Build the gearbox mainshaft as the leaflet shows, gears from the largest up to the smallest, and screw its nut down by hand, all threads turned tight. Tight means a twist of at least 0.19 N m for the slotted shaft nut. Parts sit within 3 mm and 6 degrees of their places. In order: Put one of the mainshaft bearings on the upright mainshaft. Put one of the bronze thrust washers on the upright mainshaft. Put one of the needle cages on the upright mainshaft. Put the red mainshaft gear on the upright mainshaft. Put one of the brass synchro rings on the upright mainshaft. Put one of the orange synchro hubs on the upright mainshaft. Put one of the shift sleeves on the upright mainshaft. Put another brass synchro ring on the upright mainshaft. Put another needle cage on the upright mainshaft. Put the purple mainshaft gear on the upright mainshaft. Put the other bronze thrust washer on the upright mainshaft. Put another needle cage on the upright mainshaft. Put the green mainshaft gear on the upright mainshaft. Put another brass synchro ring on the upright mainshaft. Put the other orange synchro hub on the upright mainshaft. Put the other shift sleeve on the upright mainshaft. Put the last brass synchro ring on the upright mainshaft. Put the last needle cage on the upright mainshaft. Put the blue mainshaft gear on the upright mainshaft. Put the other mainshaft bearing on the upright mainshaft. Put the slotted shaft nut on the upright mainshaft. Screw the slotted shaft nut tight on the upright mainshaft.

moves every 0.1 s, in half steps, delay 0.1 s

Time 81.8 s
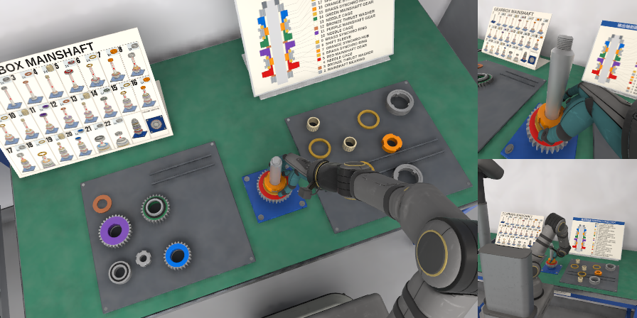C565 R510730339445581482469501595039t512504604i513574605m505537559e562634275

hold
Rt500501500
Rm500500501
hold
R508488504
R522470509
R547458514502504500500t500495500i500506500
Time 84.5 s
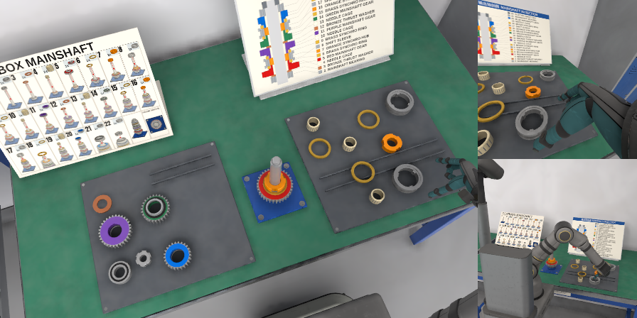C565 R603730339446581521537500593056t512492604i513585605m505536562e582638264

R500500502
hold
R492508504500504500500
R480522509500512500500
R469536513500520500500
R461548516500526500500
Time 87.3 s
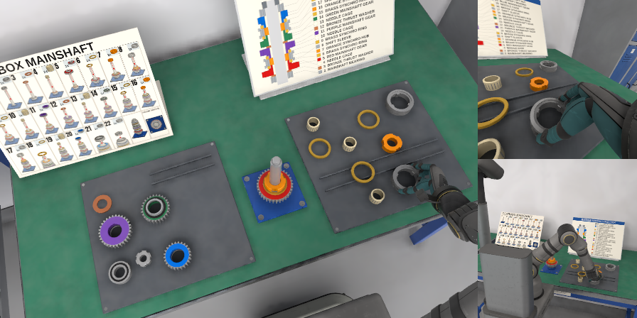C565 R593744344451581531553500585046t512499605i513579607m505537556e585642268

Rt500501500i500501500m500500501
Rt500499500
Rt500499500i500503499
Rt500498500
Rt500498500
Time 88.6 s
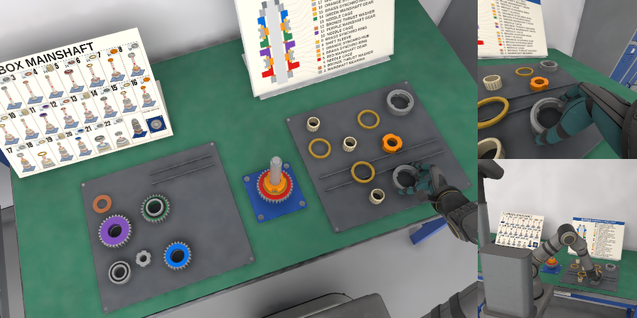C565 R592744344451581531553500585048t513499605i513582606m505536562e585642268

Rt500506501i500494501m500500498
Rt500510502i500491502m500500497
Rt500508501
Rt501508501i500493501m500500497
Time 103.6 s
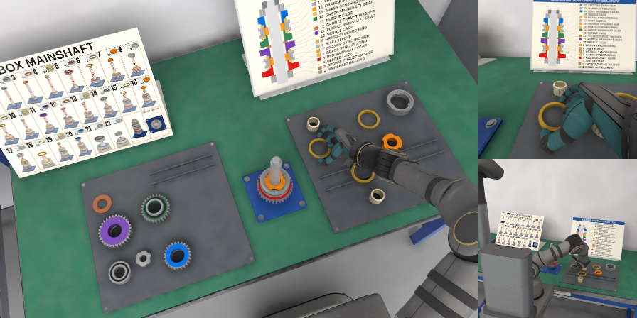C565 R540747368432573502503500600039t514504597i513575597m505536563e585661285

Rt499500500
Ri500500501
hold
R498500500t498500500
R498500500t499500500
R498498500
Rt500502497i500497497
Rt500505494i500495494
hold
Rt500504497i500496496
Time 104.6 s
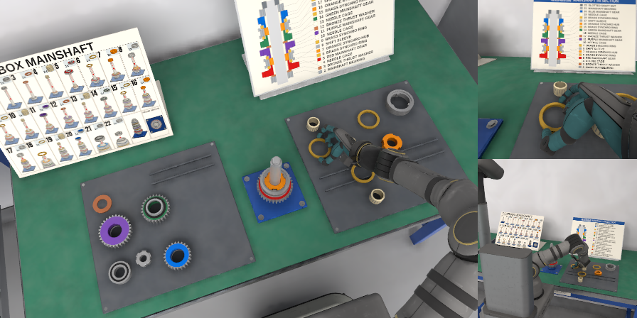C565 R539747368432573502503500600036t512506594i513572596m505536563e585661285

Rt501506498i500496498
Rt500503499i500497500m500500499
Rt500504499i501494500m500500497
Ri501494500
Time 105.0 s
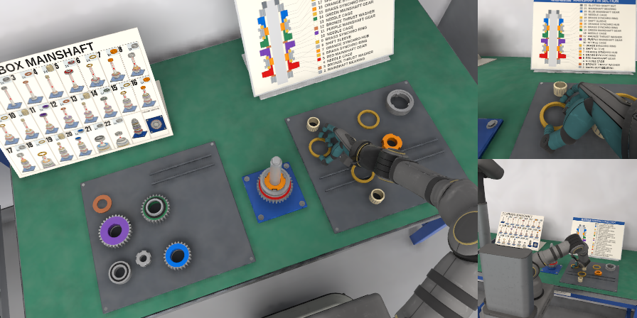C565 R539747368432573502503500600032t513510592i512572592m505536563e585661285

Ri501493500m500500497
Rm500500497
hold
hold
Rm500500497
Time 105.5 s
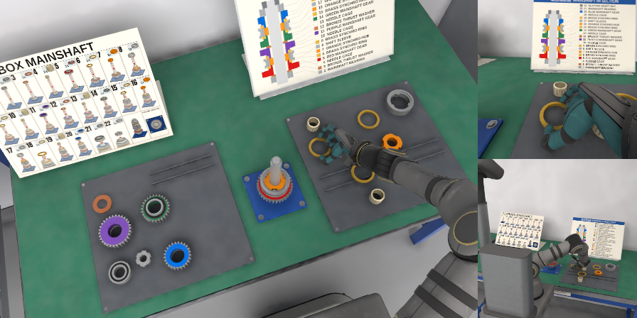C565 R540747368432573502503500600032t513510592i513572593m506537558e585661285

hold
R500502500
hold
Rt499503499m500501499
hold
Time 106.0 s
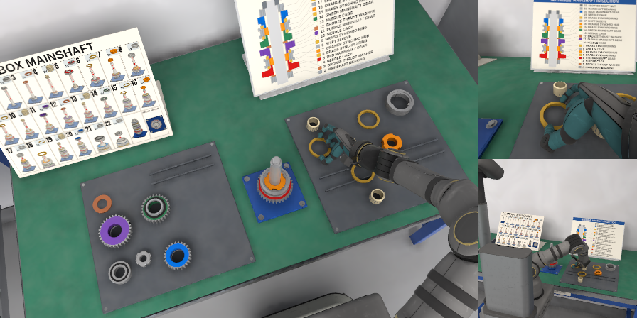C565 R540747368432573502503500600032t513510592i513572593m506537555e585661285

hold
R498486500
R496470498
R494450496
R490436492500496500500
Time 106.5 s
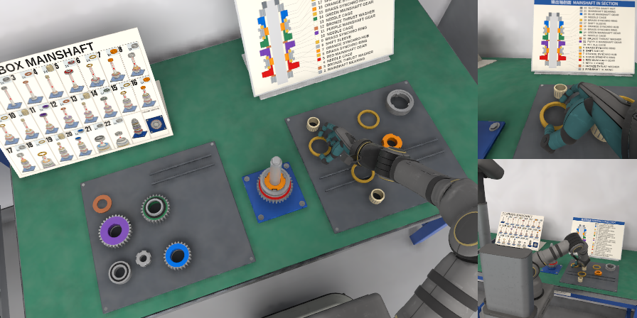C565 R539744367432573502503500600033t513510592i513572594m505538554e585659284

R485422487500490500500
R477408481500482500500
R471398477498476500500
R467394472498470500500
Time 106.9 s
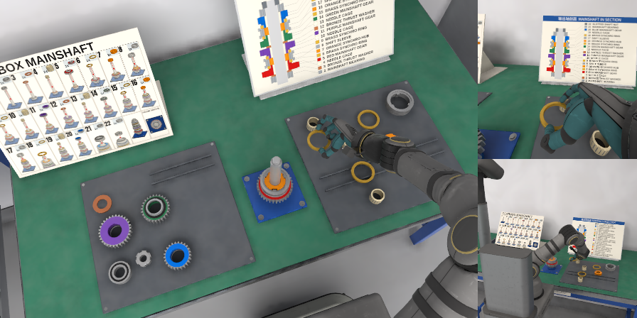C565 R536729365432573498496499600033t513510592i513572594m505538554e579648281

R465392470498466500500
R465392470500464500500
R463390470500464500500
R460396466500464502500
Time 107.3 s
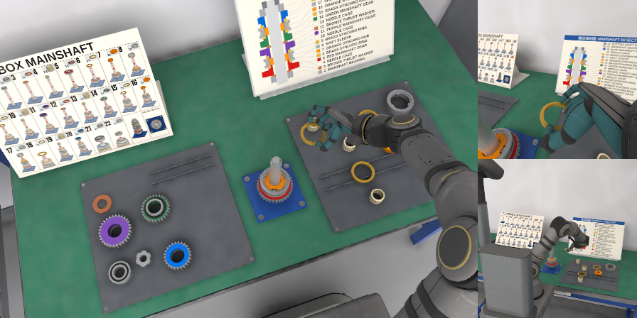C565 R530710359434574484476500597032t513510592i513572594m505538554e570638275

R450412455500464502500
R437434443500466502500
R427464434500468500500
R425490432498474500500
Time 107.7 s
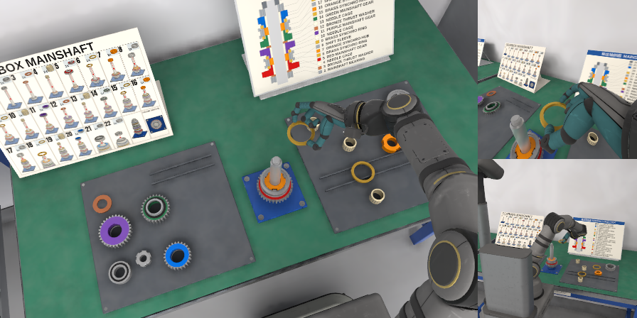C565 R520695350439573470455499590032t513510592i513572594m505538554e564632270

R437506441498482500500
R450508453500490502500
R471506471500494502500
hold
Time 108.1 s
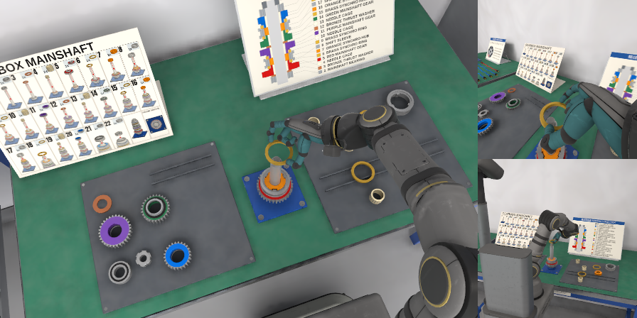C565 R509695339442573464446500584033t513510592i513572594m505538554e559629266

hold
hold
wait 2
R502516500
R502536498
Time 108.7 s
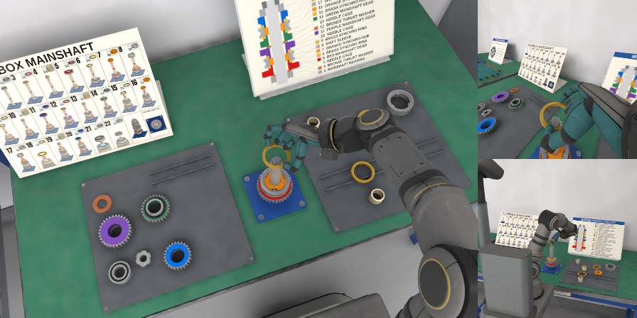C565 R509696338443573463446500584033t513510592i513572594m505538554e559628265

R502562498
R502578498
R502592500
R502594500
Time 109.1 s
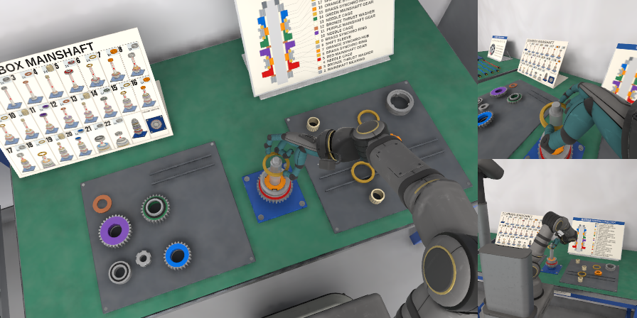C565 R509707338442573463446500584033t513510592i513572594m505538554e562631269

R500590500
R500580498
R500562500
R502542500
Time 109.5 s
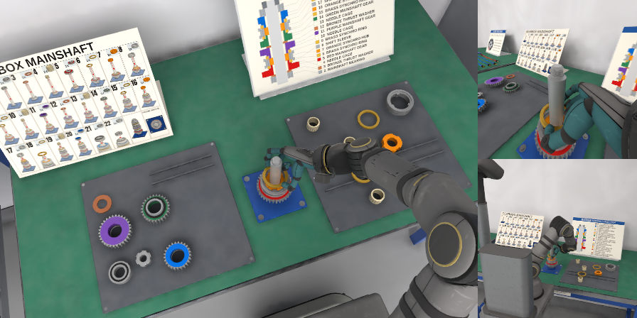C565 R509723337442573463445500584033t513510592i513572594m505538554e567638277

R502522500
hold
R500502500
R500500500500500498500
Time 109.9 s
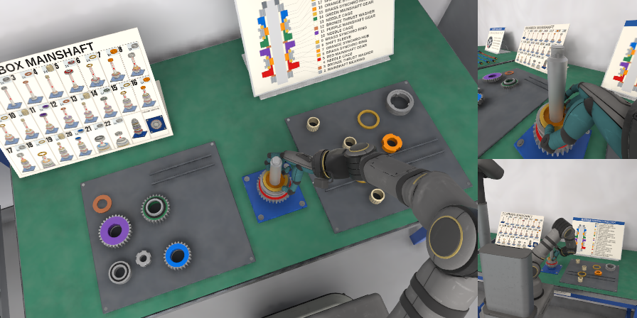C565 R509727337443573463446500584033t513510592i513572594m505538554e569641280

hold
hold
Rt500502500i501495499
Rt500501500i500498500
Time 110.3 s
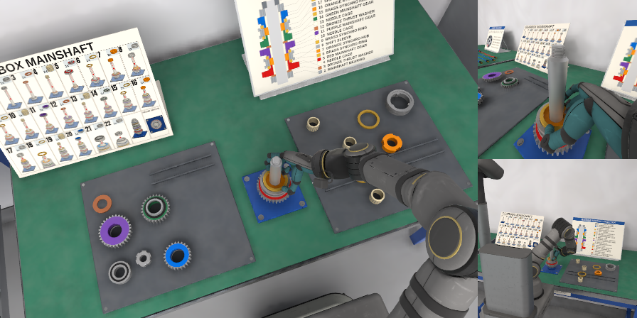C565 R509727337443573463445500584033t513510592i513572594m505538554e569641280

Rt500499501i500501501
Rt502499501i500502502
Rt501498502i500503503
Rt500498503
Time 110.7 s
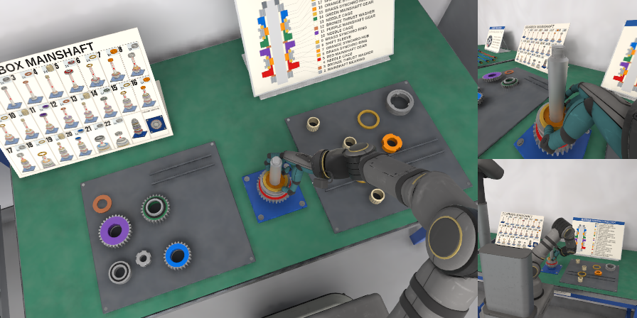C565 R509727337443573463445500584035t514508593i513574595m505538554e569641280

Rt499497503i500500501m500499503
Rm500500505
Rt500498501m500499506
Rm500500505
hold
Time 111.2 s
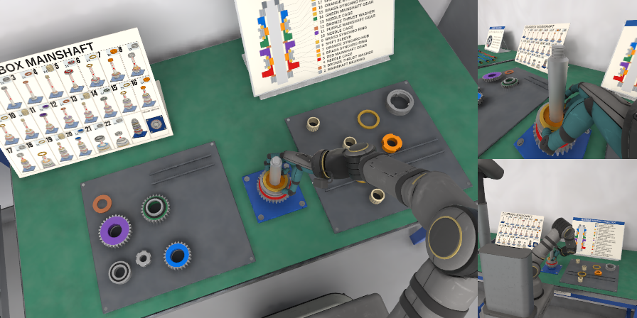C565 R509727337443573463445500584038t513505596i513574596m505537560e569641280

hold
R513480511t500497503i500502503
R529462521t500501500i500498498m500500501
R556456537500504500500t500505494i500495494
R580466550500508500500t500505494i500491494
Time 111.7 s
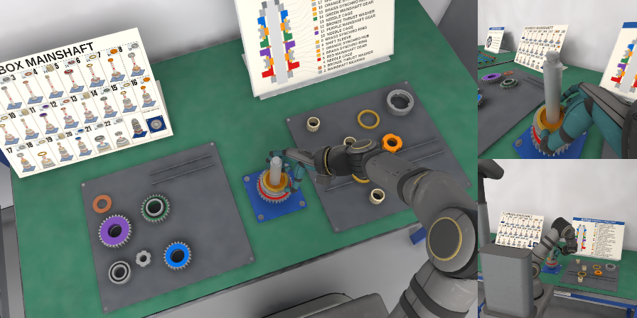C565 R511725339443574463445500584040t513504597i513575598m505537562e568640279

R601488559500512498500t500504495i500496496
R609504561500514498500t500504498i500496499
R611518562502516496500t500503499i500499499
R611524562502518496500t500505499i500497499m500500497
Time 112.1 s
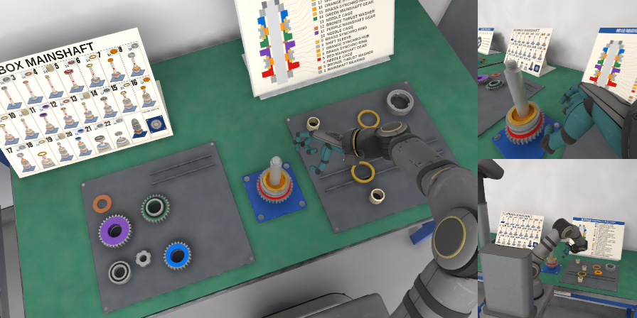C565 R528721349442574467451500587030t513510591i513567591m505537562e571642280

R613526562502518496500t500502500i500499500m499500500
R613526564502520496500t500503500i500497500m500500499
R611526562502518496500t501500500i500500501m500500502
R607526561502516498500t500501500i500498500m500500501
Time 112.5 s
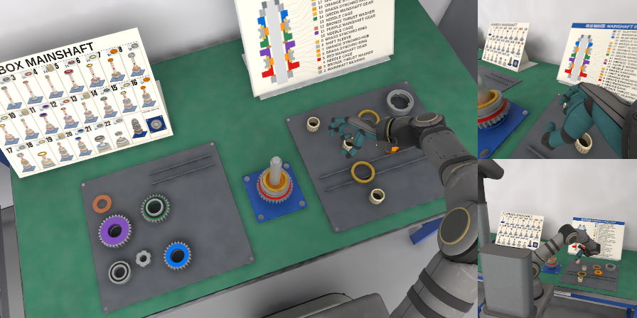C565 R548725360440575474461500592025t513513591i513565591m505537561e577650284

R595524555500512498500t500499500i500501500
R578520544500508498500
R547512526i500501500
hold
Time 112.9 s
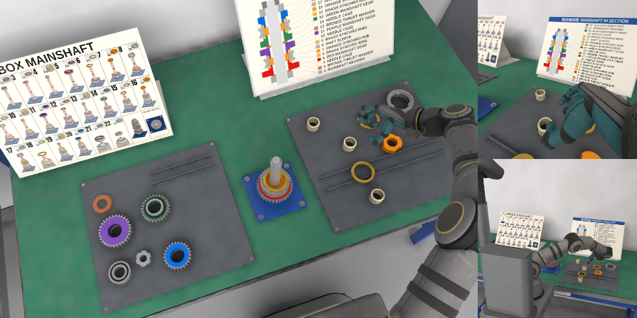C565 R566730370439576479468501595025t513514591i513565591m505537562e581663289

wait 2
R500498500
hold
R500498502
R500498502
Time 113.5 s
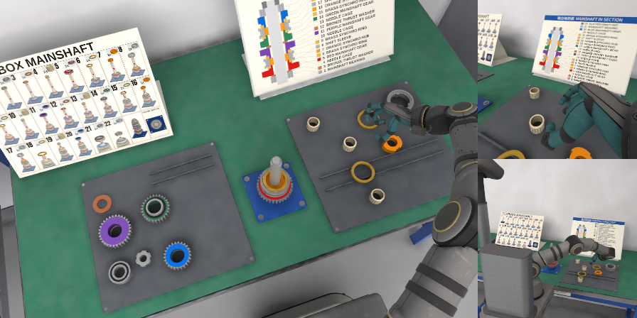C565 R569730372439577480469501595025t513513591i513565591m505537562e581665290

R500498502
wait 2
R488514495
R476530493
R466546490
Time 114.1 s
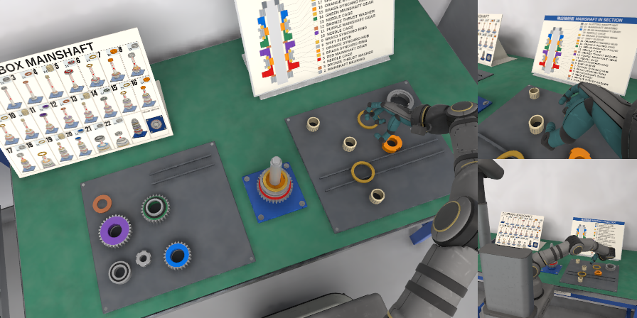C565 R568731372439577480469501595025t513513591i513565591m505537562e581665290

R463552488
R463550488
R467542488
R474530493
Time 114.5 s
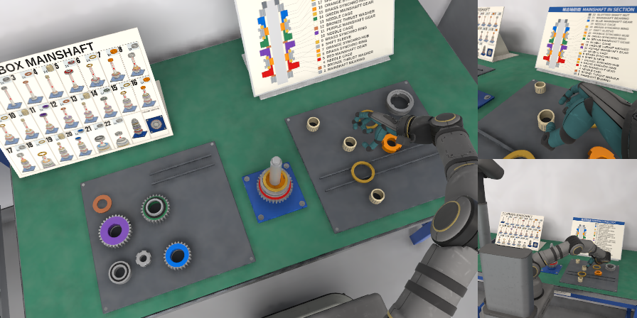C565 R562740370439577480469501595025t513513591i513565591m505537562e581666291

R484520495
R492510498
R496504498
hold
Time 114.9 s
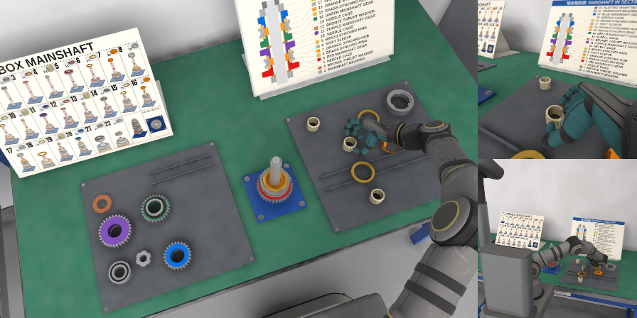C565 R559744369439577480469501595025t513513591i513565591m505537562e581667291

Rt500502500i500497500
Rt501505500i501495500
hold
Ri501495500
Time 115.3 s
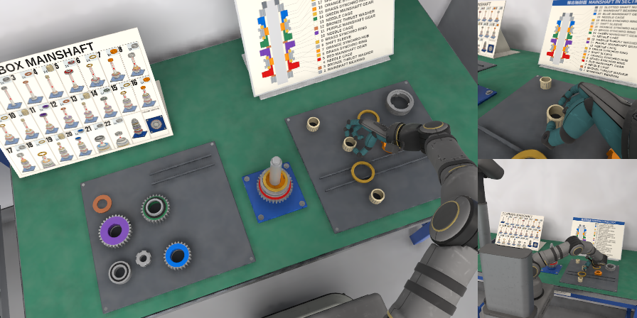C565 R558744369439577480469501595021t513516591i514562591m505537562e581667291

Ri500495500
Ri499500500
Rt500499499i500499499
Rt500502499i501497499m500500497
Ri501496499
Rt500504499i501495499
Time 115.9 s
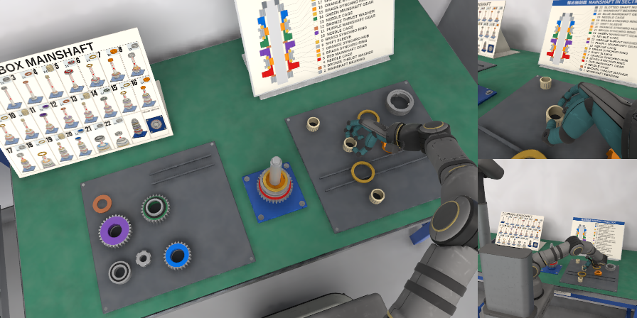C565 R558744369439577480469501595018t514517590i514559591m505537562e581667291

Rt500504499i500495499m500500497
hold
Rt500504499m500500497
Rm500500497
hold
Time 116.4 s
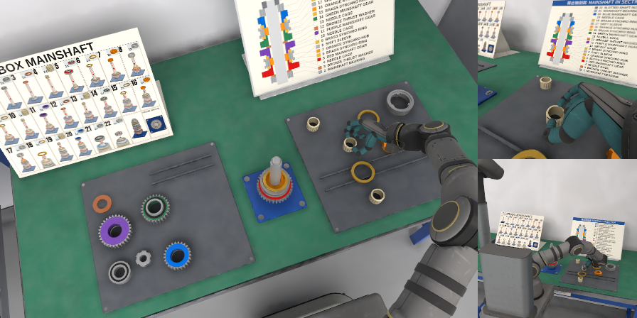C565 R559744369439577480469500595017t514518591i514559591m505537556e581667291

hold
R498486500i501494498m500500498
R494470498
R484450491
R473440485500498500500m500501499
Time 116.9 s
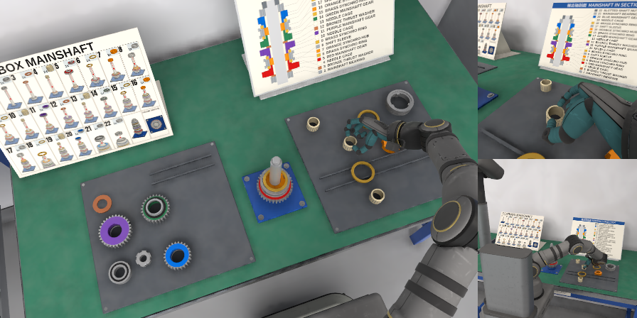C565 R558741368439577480469501595017t514519591i514558592m505537554e581665290

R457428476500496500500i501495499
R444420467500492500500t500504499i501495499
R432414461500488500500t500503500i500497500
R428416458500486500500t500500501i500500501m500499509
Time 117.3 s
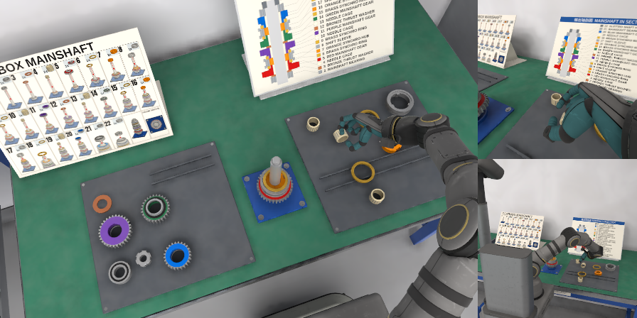C565 R550728364440577478466500594010t514522590i515553590m505538553e578654286

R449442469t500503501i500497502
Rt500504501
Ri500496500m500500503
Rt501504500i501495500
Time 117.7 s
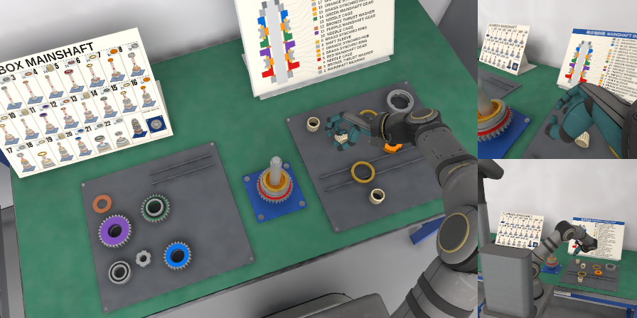C565 R542719359441577475462500592005t514526591i515550592m505537561e573644280

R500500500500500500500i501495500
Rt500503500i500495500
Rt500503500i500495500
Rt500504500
